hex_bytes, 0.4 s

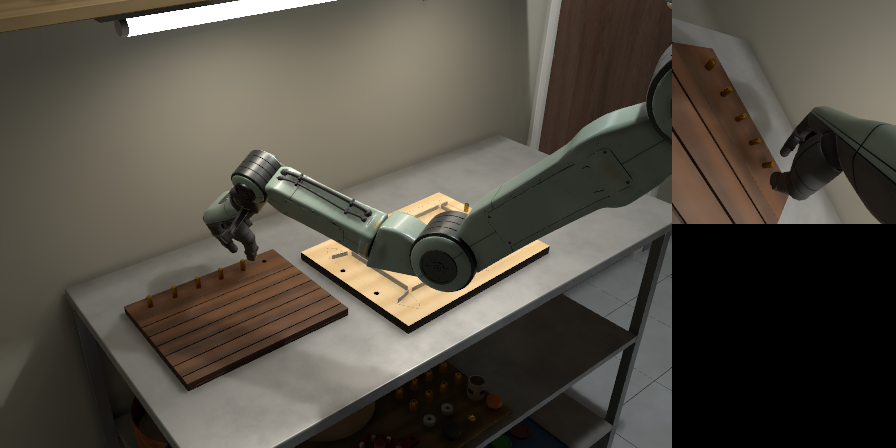R -192 732 1156, 21 94 27, -79 0 61, 16, tips 19 32 148, 20 81 150, 8 52 89, -14 48 80. Camera 798, 0 50 86, 100 1 0

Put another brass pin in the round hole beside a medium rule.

81D802847800800800E057FE8137F68027CD7F4800800800800800800
